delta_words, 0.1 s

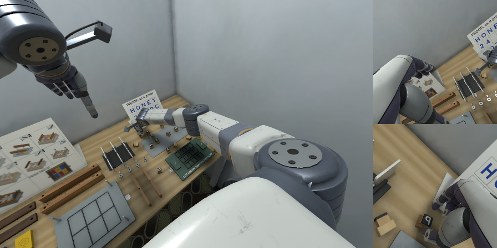R -294 699 573, 0 100 0, -73 0 68, 21, tips 15 21 124, 15 72 126, 6 44 74, -10 40 66, -21 39 59. L -270 246 307, 0 100 0, 65 0 -76, 96, tips 15 12 123, 21 -106 124, 4 -106 125, -13 -107 122, -28 -104 102. Camera 1595, 0 74 68, 100 0 0

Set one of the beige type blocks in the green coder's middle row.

R right 1 down 11 close 8t500505500i500494500m500500500r500500500l499500500
